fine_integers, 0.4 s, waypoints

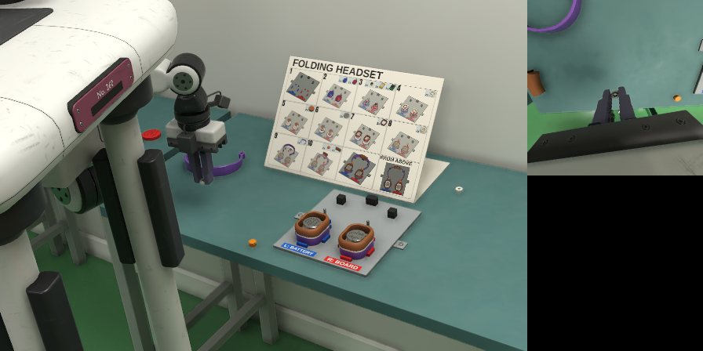R 553 -50 817, 0 0 -100, -17 -98 0, 14. Base. Camera -642 -601 1546, 82 29 -49, 27 -96 -10
55326,-4988,81722,-31275,2739,-56,1379,0,0,0

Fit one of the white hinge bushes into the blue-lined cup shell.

53576,-19912,81681,-31173,4208,-31,1001,-6,-5,0
